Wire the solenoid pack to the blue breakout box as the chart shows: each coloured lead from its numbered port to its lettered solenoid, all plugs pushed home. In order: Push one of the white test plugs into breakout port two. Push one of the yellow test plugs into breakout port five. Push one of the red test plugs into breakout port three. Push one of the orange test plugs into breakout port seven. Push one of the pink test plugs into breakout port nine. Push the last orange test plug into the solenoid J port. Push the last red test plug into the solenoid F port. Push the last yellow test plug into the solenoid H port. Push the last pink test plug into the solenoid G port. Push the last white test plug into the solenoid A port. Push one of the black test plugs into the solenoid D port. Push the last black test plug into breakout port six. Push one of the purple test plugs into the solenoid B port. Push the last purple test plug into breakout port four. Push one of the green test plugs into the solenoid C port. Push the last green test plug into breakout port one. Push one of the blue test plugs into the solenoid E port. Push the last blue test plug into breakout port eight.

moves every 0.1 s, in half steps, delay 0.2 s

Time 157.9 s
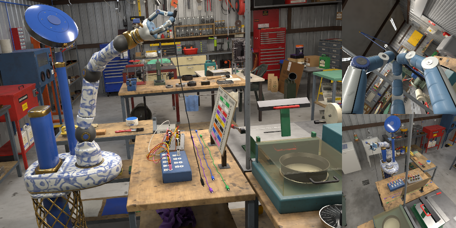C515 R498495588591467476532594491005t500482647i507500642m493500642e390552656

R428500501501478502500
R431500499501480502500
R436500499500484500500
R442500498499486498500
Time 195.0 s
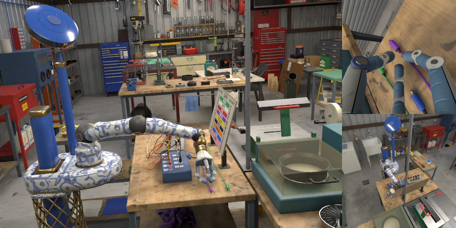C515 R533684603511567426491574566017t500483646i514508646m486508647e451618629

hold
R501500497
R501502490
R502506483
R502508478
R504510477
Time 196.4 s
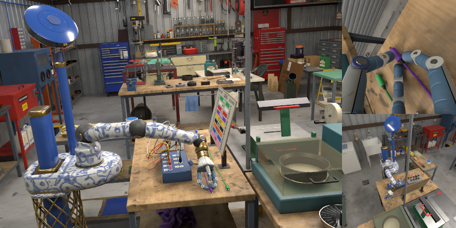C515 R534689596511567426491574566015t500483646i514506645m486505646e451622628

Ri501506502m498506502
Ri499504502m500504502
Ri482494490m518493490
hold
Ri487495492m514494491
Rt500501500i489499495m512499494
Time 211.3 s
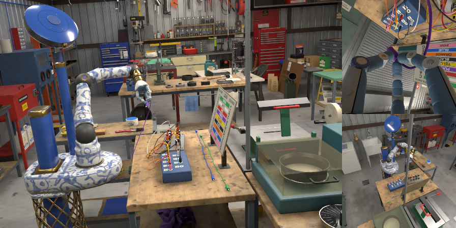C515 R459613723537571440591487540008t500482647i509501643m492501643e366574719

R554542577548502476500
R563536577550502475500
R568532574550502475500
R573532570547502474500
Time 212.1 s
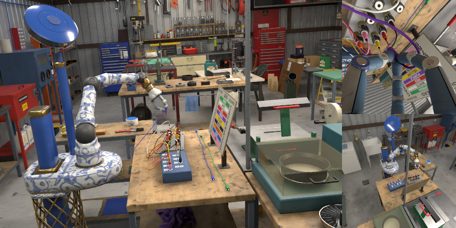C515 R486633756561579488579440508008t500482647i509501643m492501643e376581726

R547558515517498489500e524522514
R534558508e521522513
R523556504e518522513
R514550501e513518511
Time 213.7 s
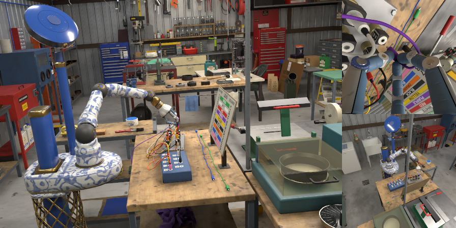C515 R499657761567574498574433500008t500482647i509501643m492501643e384591732

R497516499505500497500
R498516501504500498500
R500514500
R500512500
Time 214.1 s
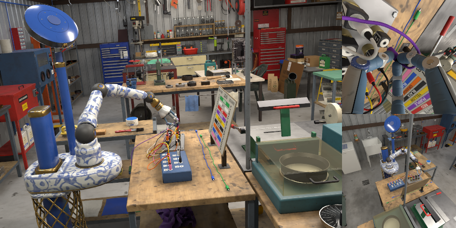C515 R499660761568573500573432499008t500482647i509501643m492501643e383591732

R500510500
R500510500
R499510498
hold
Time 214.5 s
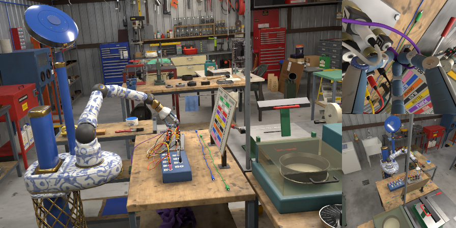C515 R499662761568573500573432499008t500482647i509501643m492501643e384592733

hold
hold
hold
R500510500
R498516501
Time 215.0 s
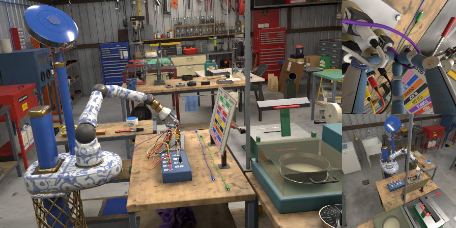C515 R499662761568573500573432499008t500482647i509501643m492501643e383592733

R498520501
R498522501
R500524500m517493489
R500522500
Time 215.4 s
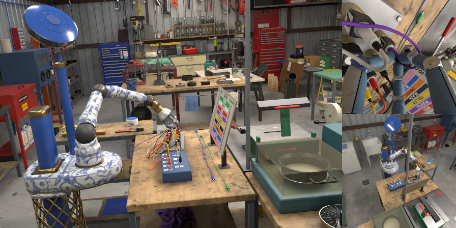C515 R499664761569573500573431499007t500483647i510503643m492503643e383593733

Rm517491489
Rm517492489
hold
hold
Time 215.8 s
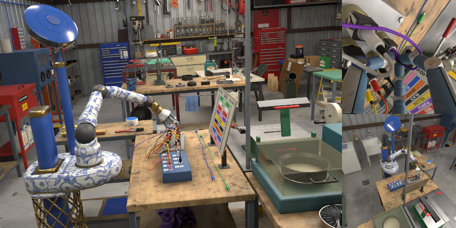C515 R498665760569572500572431499008t500483647i509504643m492505643e383593734

hold
R500516500e508498498
Re518482488
Re527470478
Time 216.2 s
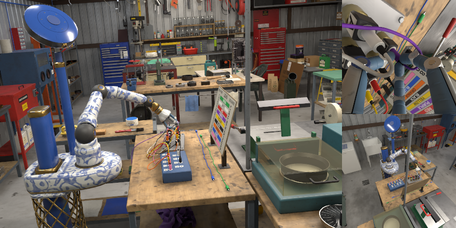C515 R498665760569572500572431499008t500483647i509505643m492505644e384593733

R501516502e532470475
Re532474475
R501514502e532476475
Re532478475
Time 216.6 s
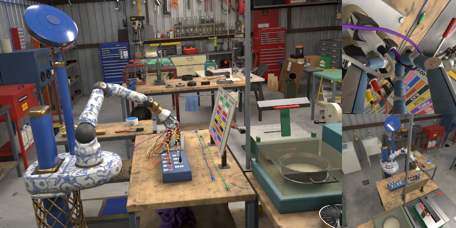C515 R498665760569572500572431498009t500483647i509505643m492506644e389586728

Re534480474
Re536482473
R502508504i507504504m492503504e532484475
R505494504i508505504m491504504e521486479
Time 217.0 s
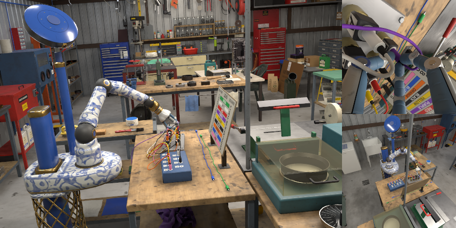C515 R498666760569573500573431498009t500483647i509505643m492506644e395581722

R508486502500500500500i509505505m490504504e512490484
R506486499i508504503m493503502e507494492
R496482500i506504502m499500500e496490493
R482466501m502499500e485478485
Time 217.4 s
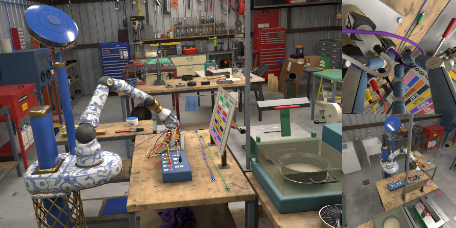C515 R499664761568573499573432498019t500483647i514508647m484509647e398579719

R467444502m503499499e473466476
R453424501e461456467
R436418499501504502500i500501500
R418420500501508502500i497499499
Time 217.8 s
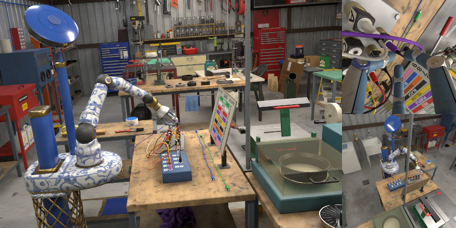C515 R494655761568573500573432498021t500483647i518510648m484509647e392572714

R399432499499514503500i496498499
R384458498499520503500i497498499
R377484497499524503500
R375506498496526502500
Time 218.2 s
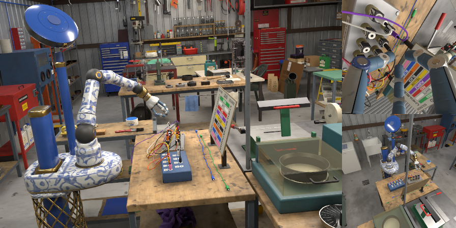C515 R474640761567574496574433493019t500483647i516510647m485509647e379563706

R375522498496526502500
R376534495498526501500
R378542494498524501500
R381550495498520501500e474510510
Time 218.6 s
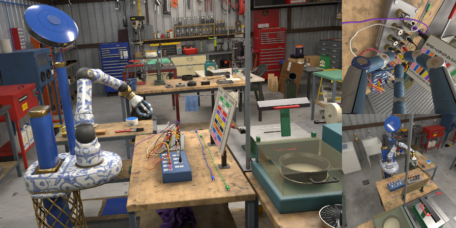C515 R447642760565575484572433480018t500483647i515509647m485509647e368563705

R384560493498518501500e488510511
R394566490498514501500e489514517
R401578491498510501500e487518526
R413590491500506500500e484526534
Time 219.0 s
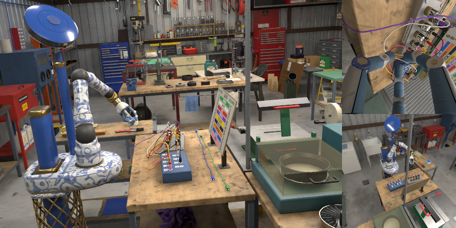C515 R421654758562574475568433471018t500483647i515509647m485509647e363565707

R428604490e482536542
R443612488e477546549
R457618489
R470622491
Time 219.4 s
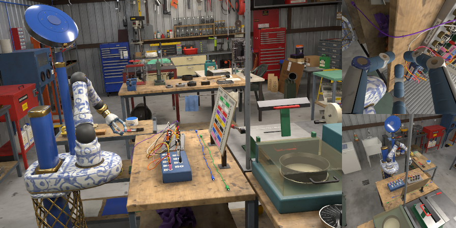C515 R403675756562574472567432469018t500483647i515509647m485509647e359573716

R481626490
R490626490
R499626489
R508626489
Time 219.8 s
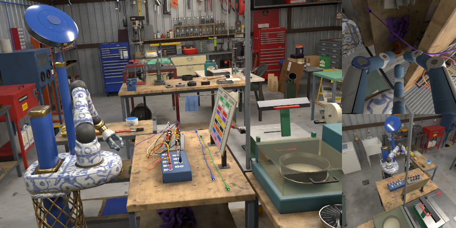C515 R398702753561573471566432469018t500483647i515509647m485509647e352590729

R516622487
R522618486
R525610486
R527594487
